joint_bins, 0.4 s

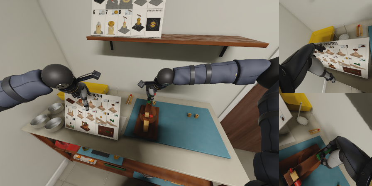R joints 116 42 -117 112 69 -58 69, 556 -142 263, 0 0 -100, 99 16 0, 16, tips 15 25 124, 15 68 125, 6 43 74, -10 40 66, -22 39 60. L joints 98 51 -83 119 64 -94 81, 521 200 316, 0 0 -100, -96 -26 0, 96, tips 15 13 123, 24 -106 124, 6 -106 125, -10 -40 66, -21 -39 59. Torso joints 705. Base. Camera 135 -13 648, 77 -12 -63, -15 -99 0

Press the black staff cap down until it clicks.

126 128 128 128 126 129 129 24 128 132 128 128 125 128 128 128 128 128 128 128 128 128 128 128 128 128 128 128 128 128 255 128 128 128 128 128 128 128 128 128 128 128 128 128 128 128 128 128 128 128
